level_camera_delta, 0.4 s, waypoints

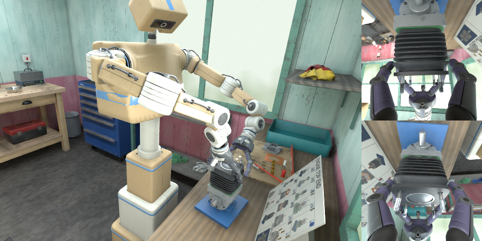R 202 487 708, 28 90 34, -77 0 64, 120, tips 0 -69 146, 0 68 147. L 243 488 750, -50 63 -59, 76 0 -64, 120, tips 0 68 146, 0 -68 147. Base. Camera 1519, 2 36 93, 100 -6 0

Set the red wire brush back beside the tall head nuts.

R493462491500500500499t500501500i500500500 L514466516500500500499t500500500i500500500 B500500500
